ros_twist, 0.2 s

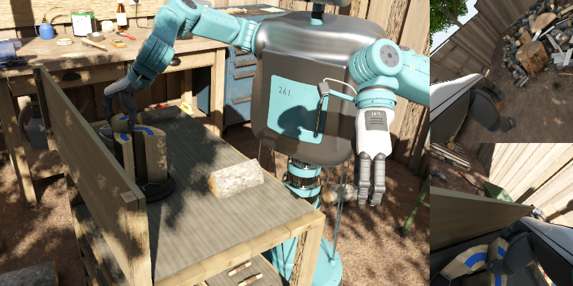R 623 -254 193, 0 -4 -100, 17 -98 4, 44, tips 15 15 124, 21 73 125, 4 74 125. L 586 351 243, 3 8 -100, -87 -48 -7, 47, tips 16 -15 125, 21 -78 126, 4 -78 126. Base. Camera 1174 481 620, -69 -54 -48, -62 78 2

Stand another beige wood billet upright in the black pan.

right_twist: {linear: {x: -0.002, y: 0.018, z: -0.015}, angular: {x: -0.01, y: 0.00, z: 0.03}}
right_gripper: {position: 0.029}
right_thumb: {thumb_x: 0.000, thumb_y: 0.000, thumb_z: 0.000}
right_index: {index_x: 0.000, index_y: 0.000, index_z: 0.000}
right_middle: {middle_x: 0.000, middle_y: 0.000, middle_z: 0.000}
left_twist: {linear: {x: 0.000, y: 0.000, z: 0.000}, angular: {x: 0.00, y: 0.00, z: 0.00}}
left_gripper: {position: 0.048}
left_thumb: {thumb_x: 0.000, thumb_y: 0.000, thumb_z: 0.000}
left_index: {index_x: 0.000, index_y: 0.000, index_z: 0.000}
left_middle: {middle_x: 0.000, middle_y: 0.000, middle_z: 0.000}
cmd_vel: {linear: {x: 0.000, y: 0.000}, angular: {z: 0.00}}
